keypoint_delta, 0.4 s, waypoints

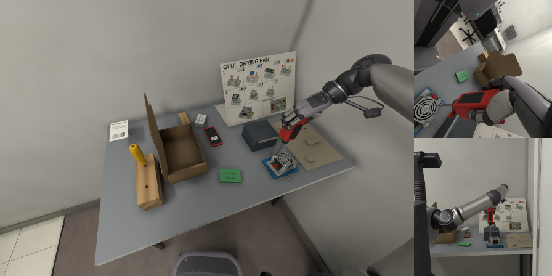R 276 351 348, -5 98 18, -97 0 -24, 36, tips 11 13 105, 18 62 105, 3 62 105, -10 62 101. Base. Head 2 50. Camera 587, 0 76 65, 100 0 0

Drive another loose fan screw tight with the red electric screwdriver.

R544491477497501487524501514t499529492i500486497m500491497r500495499 B500500500
